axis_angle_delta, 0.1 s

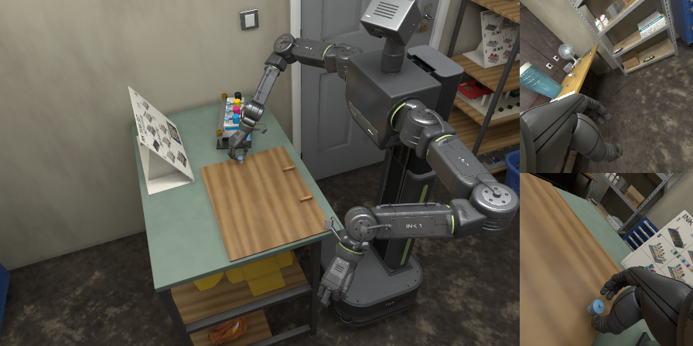R 498 -309 46, 0 0 -100, 97 26 0, 34, tips 12 16 105, 20 62 105, 5 62 105, -9 33 56, -18 33 50. L 471 487 231, 0 0 -100, -82 -57 0, 39, tips 13 -13 105, 20 -65 106, 6 -65 105, -9 -34 56, -18 -33 50. Base. Camera 733 930 1127, -18 -70 -69, -95 31 -7

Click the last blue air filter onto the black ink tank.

right position: -0.1 0.1 -1.1; rotation: -0.14 -0.96 0.24 0.1; gripper: 2.5; thumb: 0.0 0.3 0.0; index: 0.0 -0.5 0.0; middle: 0.0 -0.5 0.0; ring: 0.0 0.0 0.0; little: 0.0 0.0 0.0
left position: 0.0 0.0 0.0; gripper: 3.9; thumb: 0.0 0.0 0.0; index: 0.0 0.0 0.0; middle: 0.0 -0.1 0.0; ring: 0.0 0.0 0.0; little: 0.0 0.0 -0.1
base: 0.0 0.0 0.0
